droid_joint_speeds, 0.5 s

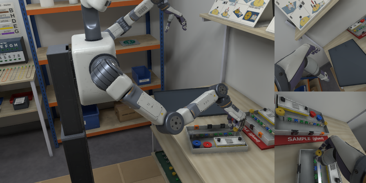R joints 42 9 -31 68 -6 -86 66, 685 -199 52, -1 1 -100, 74 -68 -1, 14, tips 17 27 124, 15 67 126, 7 45 70, -10 42 62, -22 41 56. L joints 96 57 -58 103 75 -98 40, 551 297 464, 0 0 -100, -100 0 0, 96, tips 15 12 123, 21 -106 124, 4 -106 125, -13 -107 122, -28 -104 102. Torso joints 765. Base. Camera -8 -1138 814, 19 88 -44, 97 -23 -6

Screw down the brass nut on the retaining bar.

[0.00, 0.00, 0.00, 0.00, 0.00, 0.00, 0.00, 0.98, -0.028, 0.021, -0.002, 0.031, -0.019, -0.002, 0.000, 0.000, 0.000, 0.000, 0.000, 0.000, 0.000, 0.000, 0.000, 0.00, 0.00, 0.00, 0.00, 0.00, 0.00, 0.00, 0.00, 0.000, 0.000, 0.000, 0.000, 0.000, 0.000, 0.000, 0.000, 0.000, 0.000, 0.000, 0.000, 0.000, 0.000, 0.000, 0.000, 0.000, 0.000, 0.000]
